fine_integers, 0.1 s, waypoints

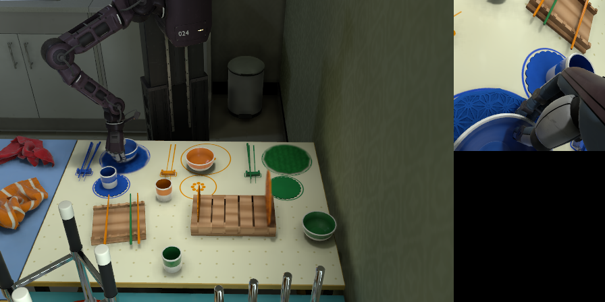R 182 -312 51, -27 15 -95, 86 -40 -31, 8, tips 12 26 105, 20 46 107, 6 48 105, -8 36 47, -18 35 43. Base. Camera 1644 -558 1177, -72 33 -61, 41 91 1
18166,-31178,5062,-24131,-15346,2197,833,1207,2634,10465,1989,4639,10669,599,4816,10469,-807,3564,4726,-1828,3487,4313,0,0,0

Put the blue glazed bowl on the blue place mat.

18578,-31371,6107,-24119,-15515,2196,2601,1219,1817,10385,1976,5925,10454,511,5685,10495,-808,3465,5004,-1822,3385,4593,3,-6,0
